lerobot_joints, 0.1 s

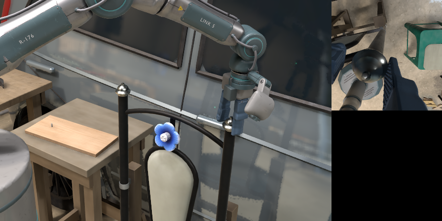R joints 65 55 63 0 62 169, 330 -637 994, -1 1 -100, -80 -60 0, 58. Torso joints 261. Base. Camera -802 -616 1623, 88 14 -46, 17 -99 3
{"j1.pos": 64.6, "j2.pos": 55.0, "j3.pos": 63.3, "j4.pos": -0.5, "j5.pos": 62.4, "j6.pos": 168.9, "grip.pos": 64, "t1.pos": 261.3, "forward.pos": 0.0, "left.pos": 0.0, "turn_left.pos": 0.0}

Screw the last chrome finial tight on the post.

{"j1.pos": 64.5, "j2.pos": 55.1, "j3.pos": 63.0, "j4.pos": -0.5, "j5.pos": 62.6, "j6.pos": 166.0, "grip.pos": 64, "t1.pos": 261.3, "forward.pos": 0.0, "left.pos": -0.2, "turn_left.pos": 0.0}
